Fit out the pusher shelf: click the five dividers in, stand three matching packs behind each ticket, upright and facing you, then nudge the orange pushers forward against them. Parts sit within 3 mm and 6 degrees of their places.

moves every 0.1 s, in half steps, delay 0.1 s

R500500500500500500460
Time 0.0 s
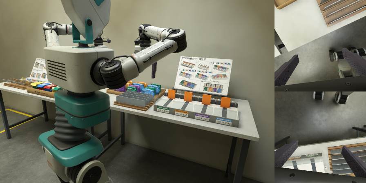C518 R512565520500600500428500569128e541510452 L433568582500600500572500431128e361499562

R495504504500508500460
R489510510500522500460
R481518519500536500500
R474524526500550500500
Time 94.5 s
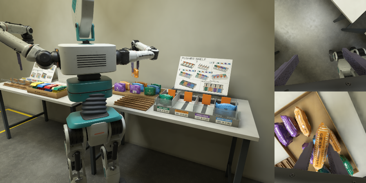C518 R501591680500600500593500536040e534540617 L311568580500600500590500543128e304499505

R563498429499562502500
R562498430497562501500
R561498429497564501500
R563498429498564499500e537500422
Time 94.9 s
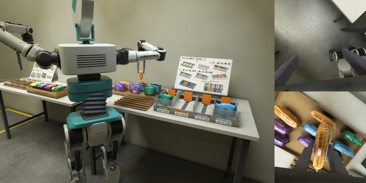C518 R515590664500600500599500488040e546540600 L311568580500600500590500543128e304499505

R563498429498562499500e530504422
R562498430499562502500e524504416
R562498430499562502500e520502416
R562496428498562499500e512494416
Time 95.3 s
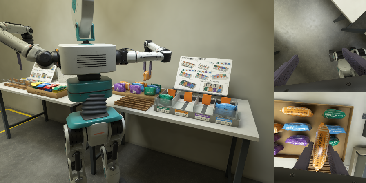C518 R529590649499600501582501443040e553540582 L311568580500600500590500543128e304499505

R562496428498562499500e506472414
R562496430498564499500e501464411
R562496430500562500500
R561496432500560500500
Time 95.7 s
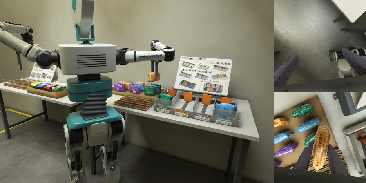C518 R542590633500600500546500411040e555536562 L311568580500600500590500543128e304499505

R557498434498558499500
R544498448498546499500
R531498465500530500500
R515500483500516500500e497506486
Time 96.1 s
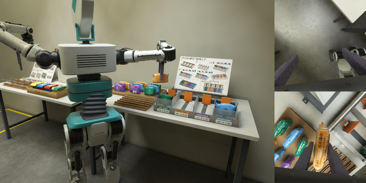C518 R554589620500600500510500400040e553533547 L311568580500600500590500543128e304499505

R503500495
hold
R500498500
B499500499
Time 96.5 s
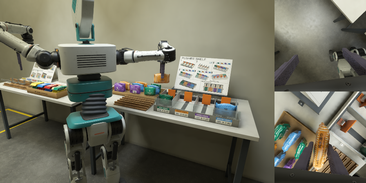C518 R555589619500600500505500400040e552534545 L311568580500600500590500543128e304499505

B499500492
B500500479
R501498498 B501500465
L501500503 B500500452
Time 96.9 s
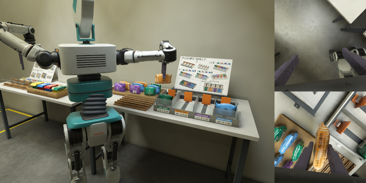C518 R559589613500600500501500400040e553534541 L313568585500600500592500539128e303499508

R501500498 B500500442
R502500497 L502500501 B500500434
B500500429
B500500428
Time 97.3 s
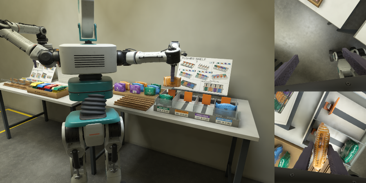C518 R573589588500600500483500402040e553534519 L326568605500600500598500522128e302499531

B500500431
B500500437
B500500445
B500500456
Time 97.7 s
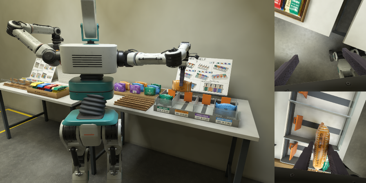C518 R582589557500600500463500407040e549534493 L344568625500600500600500501128e306499557

R499498502 L498500499 B500500469
B500500484
R500498504 L497500498
hold
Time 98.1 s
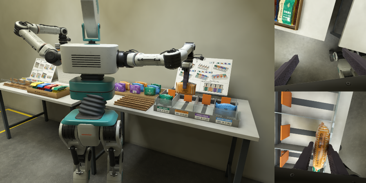C518 R584589545500600500455500410040e545534481 L353568631500600500600500493128e310499569

hold
hold
hold
R499524494
R499552490500502500500
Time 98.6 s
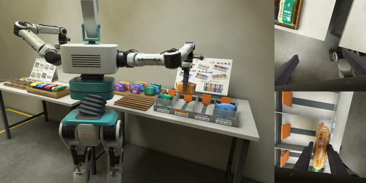C518 R584589545500600500456500410040e545534482 L352568631500600500600500494128e309499569

R500566493
R501572498e498516496
R499568502e502516501
R499560502e503516502
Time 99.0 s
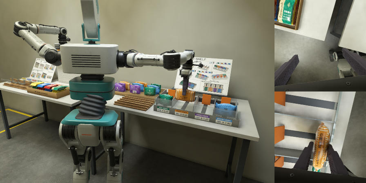C518 R584603544500600500455500411040e544536480 L352568631500600500600500494128e309499569

R500550500
R500540500
R500522500
hold
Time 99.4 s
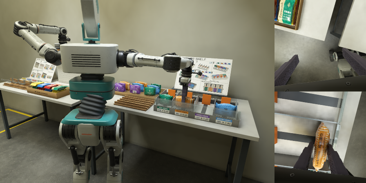C518 R584615544500600500455500411040e545539480 L352568631500600500600500494128e309499569

R500500500
hold
R500500500500500500506
hold
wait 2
